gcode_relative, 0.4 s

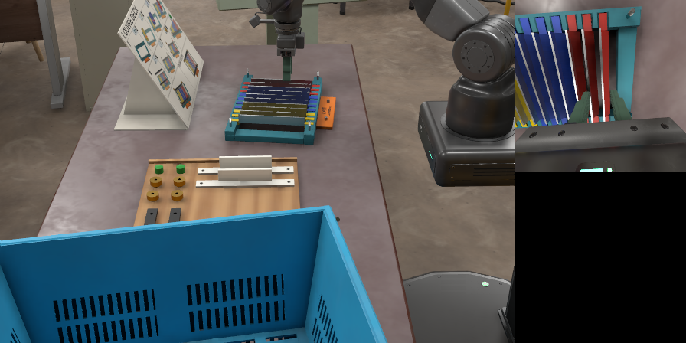R 477 -399 69, 0 0 -100, -9 -100 0, 34. Base. Camera 516 1531 951, 2 -85 -53, -100 -1 -2

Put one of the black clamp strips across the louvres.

G91 G1 X30.8 Y75.8 Z21.5 A0.0 B0.0 C12.9 S34.2
